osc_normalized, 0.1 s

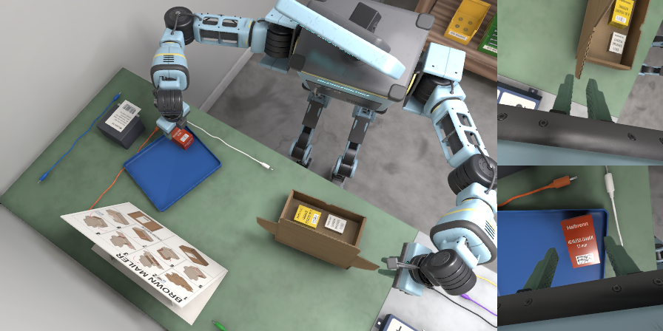R 427 -492 91, -5 -17 -98, -97 24 1, 67. L 642 267 226, -4 -40 -92, -100 -2 6, 20. Base. Camera 908 50 1232, -36 -20 -91, -40 92 -5

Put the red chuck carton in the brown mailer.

[-0.001, 0.000, -0.006, 0.000, -0.001, -0.006, -0.23, 0.000, 0.000, 0.000, 0.000, 0.000, 0.000, 0.64, 0.000, 0.000, 0.000]
